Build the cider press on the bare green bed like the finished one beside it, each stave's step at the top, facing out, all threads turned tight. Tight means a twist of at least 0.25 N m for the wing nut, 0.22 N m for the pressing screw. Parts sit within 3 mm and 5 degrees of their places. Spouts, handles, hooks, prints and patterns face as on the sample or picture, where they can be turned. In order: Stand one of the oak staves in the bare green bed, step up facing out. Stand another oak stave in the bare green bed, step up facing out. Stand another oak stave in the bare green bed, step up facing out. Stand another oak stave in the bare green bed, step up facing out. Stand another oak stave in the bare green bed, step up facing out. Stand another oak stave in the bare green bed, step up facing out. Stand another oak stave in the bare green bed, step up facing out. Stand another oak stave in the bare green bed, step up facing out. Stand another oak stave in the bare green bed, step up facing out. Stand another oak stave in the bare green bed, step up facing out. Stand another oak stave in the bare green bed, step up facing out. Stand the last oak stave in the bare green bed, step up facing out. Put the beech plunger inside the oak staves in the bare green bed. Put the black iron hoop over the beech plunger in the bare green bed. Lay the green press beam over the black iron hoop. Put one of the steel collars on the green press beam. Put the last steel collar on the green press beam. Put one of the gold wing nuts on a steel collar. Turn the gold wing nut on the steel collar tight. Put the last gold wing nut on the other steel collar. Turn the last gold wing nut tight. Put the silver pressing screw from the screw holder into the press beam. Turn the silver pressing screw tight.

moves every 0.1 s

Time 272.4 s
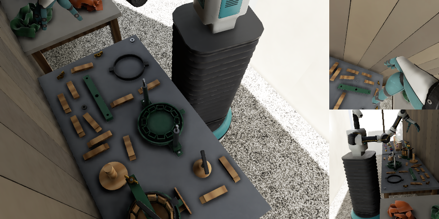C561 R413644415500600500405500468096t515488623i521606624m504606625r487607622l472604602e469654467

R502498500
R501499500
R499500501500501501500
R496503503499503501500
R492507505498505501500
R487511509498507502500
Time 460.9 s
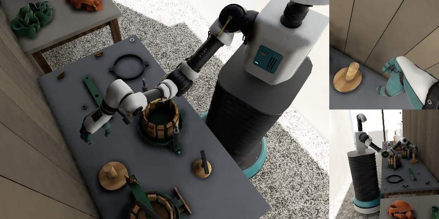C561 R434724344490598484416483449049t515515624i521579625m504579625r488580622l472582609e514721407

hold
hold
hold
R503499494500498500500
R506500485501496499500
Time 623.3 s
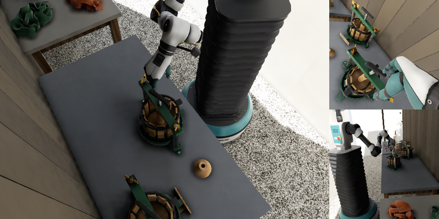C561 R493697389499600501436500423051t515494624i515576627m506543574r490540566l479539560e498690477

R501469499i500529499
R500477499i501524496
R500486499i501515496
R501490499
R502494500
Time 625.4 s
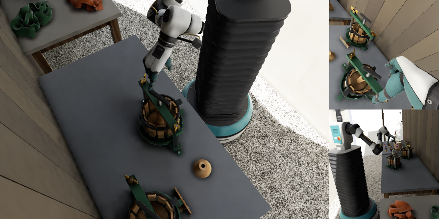C561 R493688389499600501436500423069t515488623i515601625m506543574r490540566l479539560e495686472

hold
hold
hold
hold
hold
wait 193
done
